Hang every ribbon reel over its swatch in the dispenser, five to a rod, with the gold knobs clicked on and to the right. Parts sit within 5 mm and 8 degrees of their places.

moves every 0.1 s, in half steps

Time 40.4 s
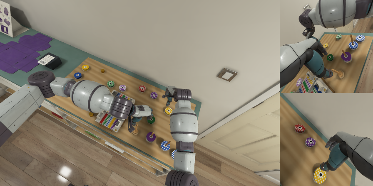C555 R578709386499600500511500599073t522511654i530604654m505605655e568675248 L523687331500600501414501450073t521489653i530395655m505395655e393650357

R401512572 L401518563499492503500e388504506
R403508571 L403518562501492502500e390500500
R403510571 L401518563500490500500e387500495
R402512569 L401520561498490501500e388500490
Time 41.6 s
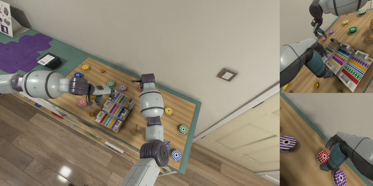C555 R530720420500600500511500599073t522511654i530604654m505605655e539677281 L461700369500600500424500435073t521489653i530395655m505395655e328647347

L401518563500490500500e417480459
L401522561501492502500e421480457
L401524561501492502500e427482457
L401518563500492500500e432478457
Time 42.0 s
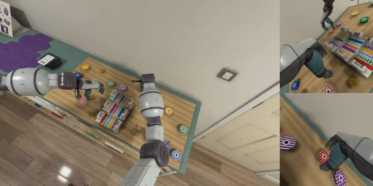C555 R530719420500600501511499599073t522511654i530604654m505605655e539677281 L441703381499600501428500431073t521489653i530395655m505395655e312643338

L401520563500490500500e437478459
L402524561500492500500e444482460
L403518562500492500500e448480460
L401518563500492500500e454480462
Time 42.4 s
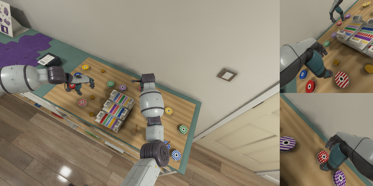C555 R531719420500600501511499599073t522511654i530604654m505605655e539677281 L421707394499600500432500427073t521489653i530395655m505395655e300639330

L401522561500490500500e459482464
L401522561500490500500e463484467
L401518563501492502500e469484470
L402526561501492502500e473488475
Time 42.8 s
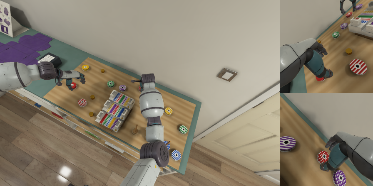C555 R530719420499600500511500599073t522511654i530604654m505605655e539677281 L403711404499600500436499423073t521489653i530395655m505395655e293635323

L409528560502492499500
L422536549500492500500
L445538534
L469534519
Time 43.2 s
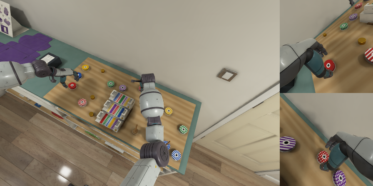C555 R530719420500600501511500599073t522511654i530604654m505605655e539677281 L387719415499600499439499420073t521489653i530395655m505395655e290635320

L488520508503498501500
hold
hold
hold
